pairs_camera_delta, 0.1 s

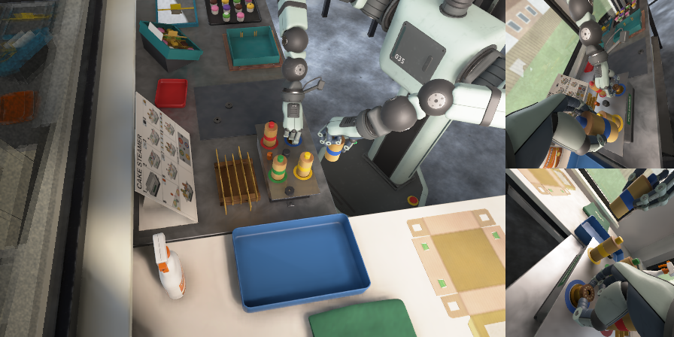R 120 -92 1081, -4 56 83, 1 83 -56, 12, tips 15 21 91, 14 54 92, 5 38 53, -8 35 47. L 205 -59 898, -5 57 82, 87 42 -24, 29, tips 11 -18 104, 19 -60 106, 6 -60 106, -8 -36 47. Base. Camera 929, 4 -57 -82

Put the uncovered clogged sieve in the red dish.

R: position x=+0 y=-1 z=-2 rotation rx=+0.3 ry=-0.1 rz=-0.2 grip=-12 thumb thumb_x=+0 thumb_y=+13 thumb_z=-6 index index_x=+2 index_y=-14 index_z=-7 middle middle_x=+0 middle_y=+0 middle_z=+0 ring ring_x=+0 ring_y=+1 ring_z=-1 | L: position x=+0 y=+0 z=+0 grip=-15 thumb thumb_x=+2 thumb_y=-23 thumb_z=-7 index index_x=-1 index_y=+12 index_z=-4 middle middle_x=+0 middle_y=+10 middle_z=-4 ring ring_x=+0 ring_y=+0 ring_z=+0
